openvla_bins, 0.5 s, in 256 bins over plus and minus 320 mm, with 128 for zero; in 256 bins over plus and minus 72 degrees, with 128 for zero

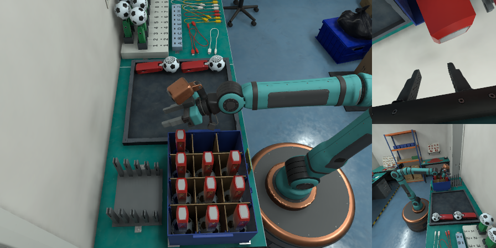R -66 -23 915, -92 27 29, -1 72 -69, 54. Base. Camera 1014, 0 -55 -83

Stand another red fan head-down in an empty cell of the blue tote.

113 90 171 126 153 108 126 128 128 128
